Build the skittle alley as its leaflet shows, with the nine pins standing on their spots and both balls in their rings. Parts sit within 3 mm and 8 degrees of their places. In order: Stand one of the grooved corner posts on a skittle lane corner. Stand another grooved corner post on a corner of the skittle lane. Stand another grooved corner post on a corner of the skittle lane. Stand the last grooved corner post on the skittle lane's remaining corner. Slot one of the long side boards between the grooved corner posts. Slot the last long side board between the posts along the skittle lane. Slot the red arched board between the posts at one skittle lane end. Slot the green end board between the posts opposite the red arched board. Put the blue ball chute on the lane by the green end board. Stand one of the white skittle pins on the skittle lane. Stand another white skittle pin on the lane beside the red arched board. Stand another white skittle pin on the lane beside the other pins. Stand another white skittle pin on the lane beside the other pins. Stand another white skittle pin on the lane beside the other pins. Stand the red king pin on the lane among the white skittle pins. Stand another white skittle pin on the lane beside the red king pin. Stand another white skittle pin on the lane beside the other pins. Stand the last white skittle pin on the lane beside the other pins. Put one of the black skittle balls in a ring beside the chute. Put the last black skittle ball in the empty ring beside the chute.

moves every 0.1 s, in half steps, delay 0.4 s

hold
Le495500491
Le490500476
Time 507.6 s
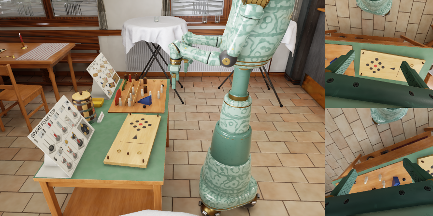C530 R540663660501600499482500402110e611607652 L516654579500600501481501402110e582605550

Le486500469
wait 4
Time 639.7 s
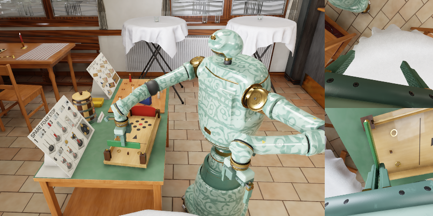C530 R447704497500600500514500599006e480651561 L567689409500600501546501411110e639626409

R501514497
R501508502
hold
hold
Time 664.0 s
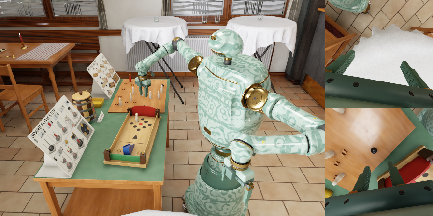C530 R462704640500600499579499439040e524616660 L567689410500600501546501411110e639626409

R520516594
R517526579
R510532549
R505534522
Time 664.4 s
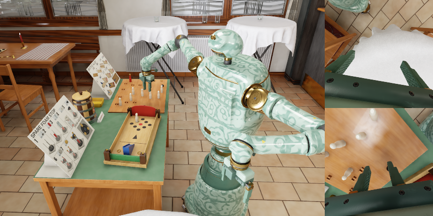C530 R467706663500600500579500439040e529613661 L567689409500600501546501411110e639626409

R502522508
hold
hold
hold
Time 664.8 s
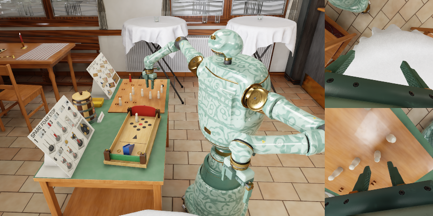C530 R470711680500600499579500439040e529616662 L567689410500600501546501411110e639626409

R499514498
R496530497
R497550499
R500564500
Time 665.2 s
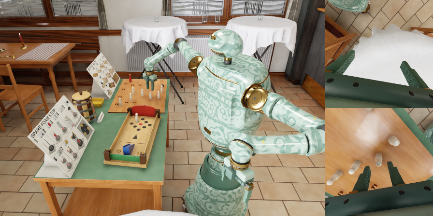C530 R471714681500600500579500439040e528618662 L567689410500600501546501411110e639626409

R500558500
R500540500
R500518500
hold
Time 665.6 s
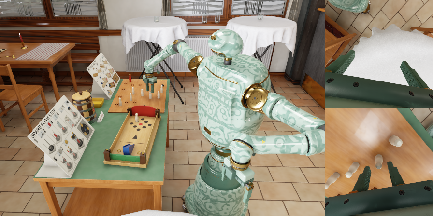C530 R470720681500600500579500439040e525621661 L567689410500600501546501411110e639626409

R500500500
hold
R500500500500500500460
hold
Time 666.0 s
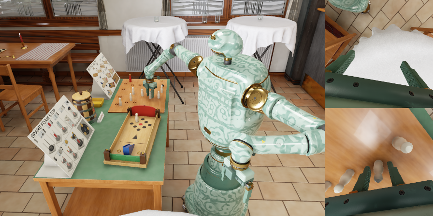C530 R470729681500600500579500439040e520626660 L566689410500600501546501411110e639626409

hold
hold
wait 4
R500496500
R502474499
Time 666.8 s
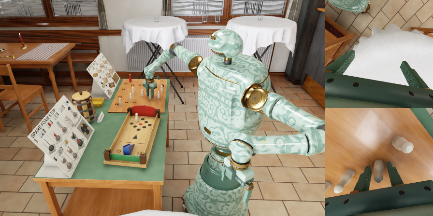C530 R470730681500600500579500439022e520626660 L567689410500600501546501411110e639626409

R503452496
R501434477
R496428450e536464508
R491442423
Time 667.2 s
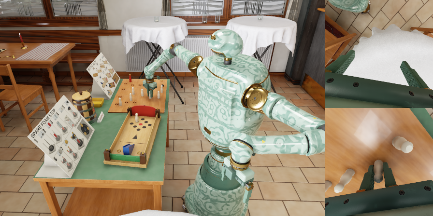C530 R470729681500600500579500439020e520626660 L566689410500600501546501411110e639626409

R489460406
R489470397
R490472395
R490474395
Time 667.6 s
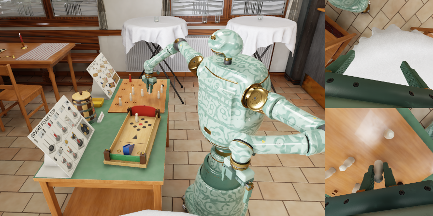C530 R470715673499600501579501439020e527618662 L567689410500600501546501411110e639626409

R490474395
R488472396
R488472396
R491474396
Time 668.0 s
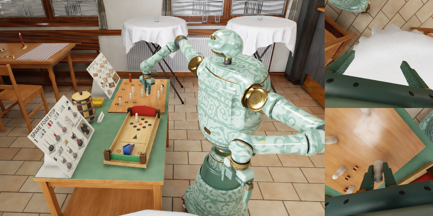C530 R467708651499600501579501439020e528614661 L567689410500600501546501411110e639626409

R491478396
R490490395
R489506397
R490534408
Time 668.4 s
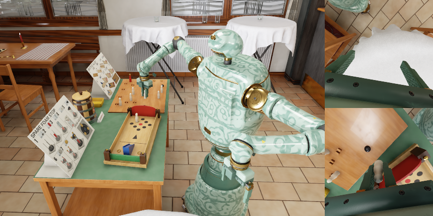C530 R465702628500600501579501439020e523615660 L567689409500600501546501411110e639626409

R490558426
R494574458
R500580487
R500568500
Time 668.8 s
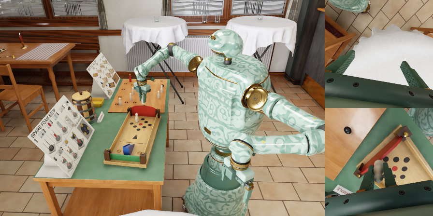C530 R462701606500600500579500439020e513625656 L567689409500600501546501411110e639626409

R501546502
R502524504
hold
hold
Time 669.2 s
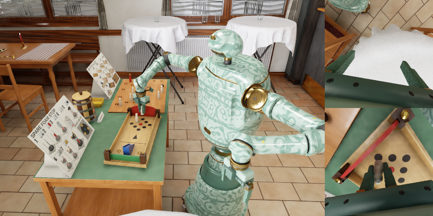C530 R462718598500600500579500439020e505639651 L566689410500600501546501411110e639626409

hold
R500508500
R499518498
R499520498
R500514500
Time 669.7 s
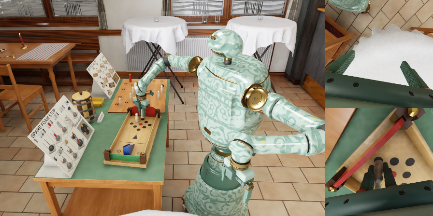C530 R462722598500600500579500439020e505641650 L567689409500600501546501411110e639626409

R501508502
hold
hold
hold
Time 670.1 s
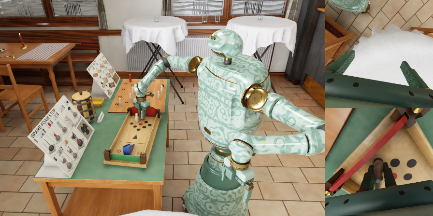C530 R461725598500600500579500439020e504643650 L567689409500600501546501411110e639626409

R500500500500500500519
hold
hold
hold
R500486500
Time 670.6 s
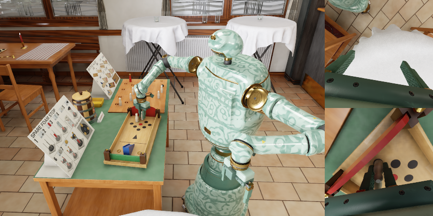C530 R462726598500600500579500439020e504643650 L567689409500600501546501411110e639626409

R500464500
R501436502
R503412505
R509410522499506498500
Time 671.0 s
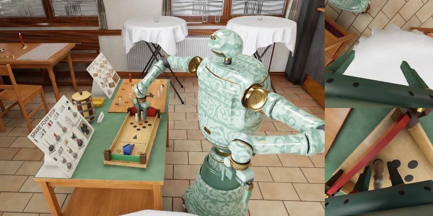C530 R462726598500600500579500439039e504643650 L566689410500600501546501411110e639626409

R517426554499514498500
R524452580500518500500e557422531
R528480596500522500500
R531498601499522498500
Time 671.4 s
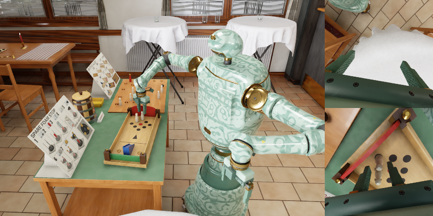C530 R461713598499600500579501439039e506637652 L566689409500600501546501411110e639626409

R530504604499522498500
R530504604500524500500
R530504604502524499500
R530502604502524499500
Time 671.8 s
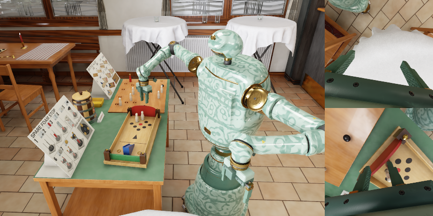C530 R466703614499600500570501429039e518621658 L567689410500600501546501411110e639626409

R530502604500524500500e544482506
R531504606500524500500
R533504605500522500500
R532504603500524500500
